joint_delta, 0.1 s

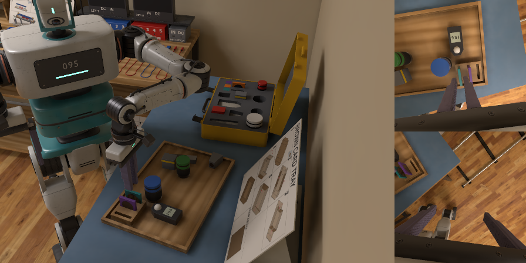R joints 118 57 -97 118 -69 97 -118, 372 -236 219, 0 0 -100, 0 -100 0, 128. L joints 86 20 -83 93 87 -96 111, 457 52 101, 0 0 -100, 62 -79 0, 19. Torso joints 372. Base. Camera 1299 -187 934, -70 38 -60, 48 88 0

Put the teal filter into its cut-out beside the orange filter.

L471504484500472525492500 B500500500
